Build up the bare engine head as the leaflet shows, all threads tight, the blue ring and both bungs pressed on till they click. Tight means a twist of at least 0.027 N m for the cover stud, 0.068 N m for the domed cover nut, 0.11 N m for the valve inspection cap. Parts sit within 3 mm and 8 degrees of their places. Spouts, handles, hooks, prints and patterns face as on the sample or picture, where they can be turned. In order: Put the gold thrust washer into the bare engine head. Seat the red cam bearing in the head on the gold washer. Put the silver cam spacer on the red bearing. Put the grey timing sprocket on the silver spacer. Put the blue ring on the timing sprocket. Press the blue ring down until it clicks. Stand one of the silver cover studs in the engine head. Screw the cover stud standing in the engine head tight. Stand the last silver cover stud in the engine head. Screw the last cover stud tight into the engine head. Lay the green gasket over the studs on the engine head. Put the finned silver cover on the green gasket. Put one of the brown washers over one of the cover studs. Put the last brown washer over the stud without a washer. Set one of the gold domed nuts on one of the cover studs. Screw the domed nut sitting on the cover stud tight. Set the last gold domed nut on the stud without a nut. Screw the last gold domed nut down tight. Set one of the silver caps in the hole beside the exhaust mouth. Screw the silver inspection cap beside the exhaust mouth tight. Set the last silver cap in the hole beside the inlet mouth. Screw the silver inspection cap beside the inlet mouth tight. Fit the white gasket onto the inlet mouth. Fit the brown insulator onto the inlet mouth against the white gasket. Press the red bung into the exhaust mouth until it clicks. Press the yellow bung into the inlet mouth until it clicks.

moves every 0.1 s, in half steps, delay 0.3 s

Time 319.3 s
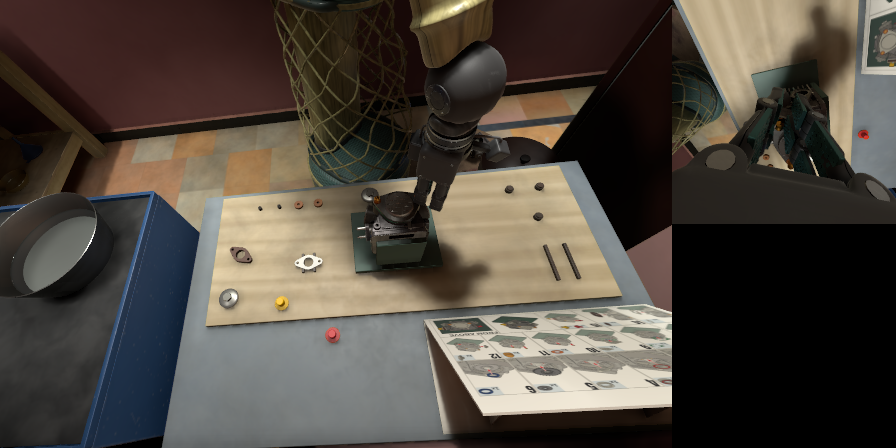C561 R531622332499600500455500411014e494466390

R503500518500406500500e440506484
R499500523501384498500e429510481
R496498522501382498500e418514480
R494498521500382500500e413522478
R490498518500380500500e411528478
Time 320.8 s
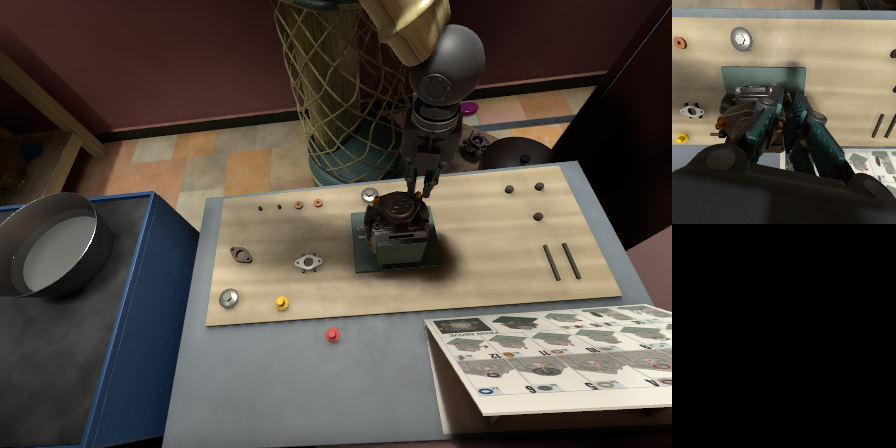C561 R527622340500600500597501477014e457476382

R500500500500510500500
R507500496500550500497
R515500492499596502500e579466515
R517500486499618502500e600460521
R515500484499624502500e599464523
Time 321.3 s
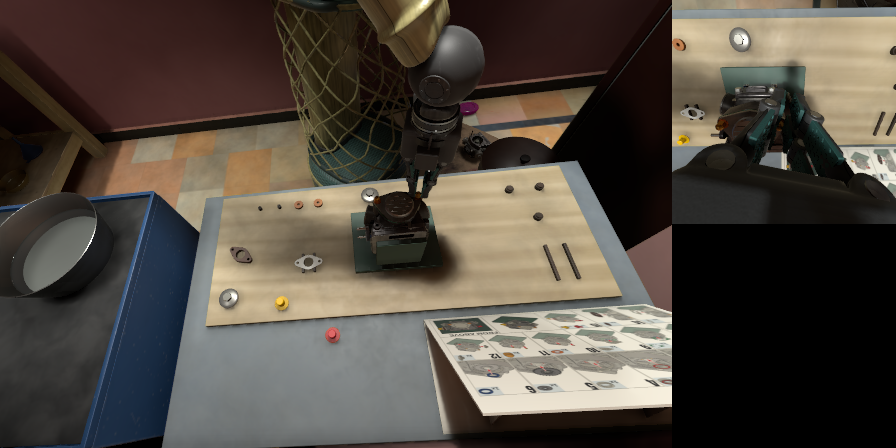C561 R528622339500600500596500470009e457476382

R510500480498622501500e595472524
R504500478498620501500e591476525
R498500479498622501500e586482526
R496500480498614501500e580486524
R495500488498572501500e556490517
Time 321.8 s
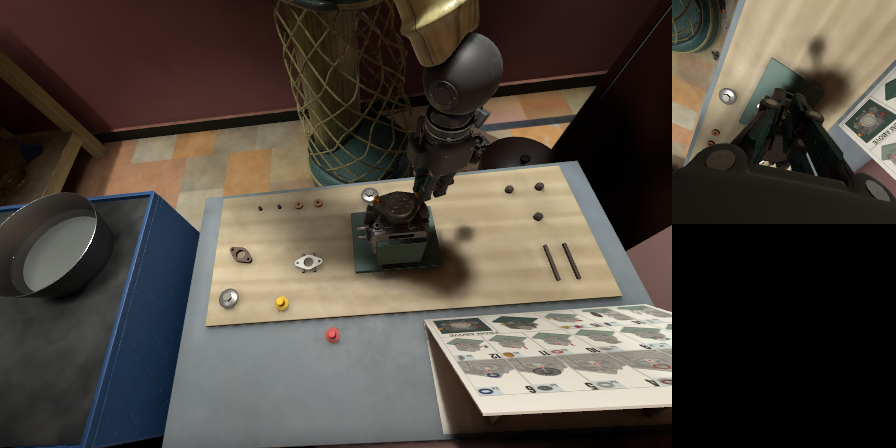C561 R531622335500600501520501402009e479468386

Re527494508
hold
hold
R500500500500500500505
hold
